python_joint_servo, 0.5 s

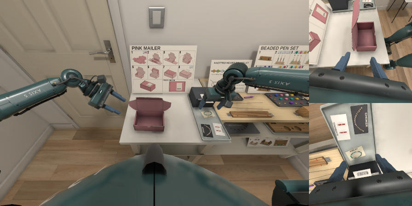R joints 103 59 -113 106 -92 71 -133, 467 -288 77, 12 1 -99, 1 100 1, 86. L joints 67 61 -71 105 -67 63 -73, 444 163 112, 1 -69 -73, -95 21 -21, 60. Torso joints 347. Base. Head 0 46. Camera 110 0 476, 70 0 -72, 0 -100 0
right.servo_j([1.793, 1.025, -1.978, 1.849, -1.600, 1.244, -2.318])
right.gripper.move(0.086)
left.servo_j([1.163, 1.066, -1.243, 1.832, -1.166, 1.099, -1.281])
left.gripper.move(0.060)
torso.move(0.347)
base.move(0.000, 0.000, 0.000)
head.move(-0.001, 0.802)

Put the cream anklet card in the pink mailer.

left.servo_j([1.095, 1.025, -1.207, 1.697, -0.964, 1.076, -1.202])
